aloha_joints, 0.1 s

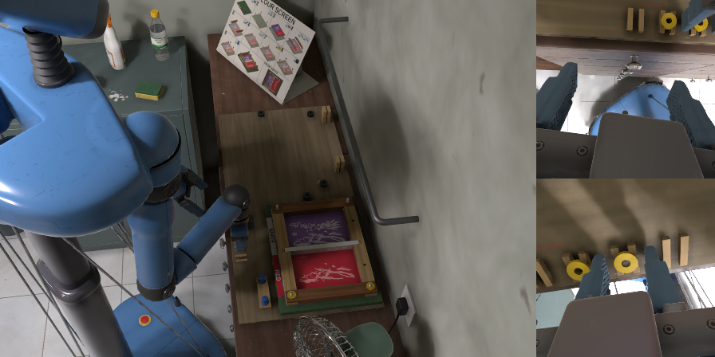R joints -7 -17 117 0 -101 45, 329 -184 33, 0 0 -100, -62 -79 0, 38. L joints -45 -22 128 0 -71 0, 320 -24 107, 40 -40 -82, -71 -70 -1, 94. Torso joints 827. Base. Camera -308 -947 1547, 45 45 -77, 71 -71 0
[-0.786, -0.388, 2.230, -0.003, -1.239, -0.006, 1.00, -0.124, -0.288, 2.049, 0.001, -1.763, 0.789, 0.40, 0.827, 0.000, 0.000, 0.000]

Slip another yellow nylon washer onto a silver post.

[-0.786, -0.388, 2.230, -0.003, -1.239, -0.006, 1.00, -0.126, -0.292, 2.053, -0.001, -1.757, 0.790, 0.20, 0.827, 0.000, 0.000, 0.000]
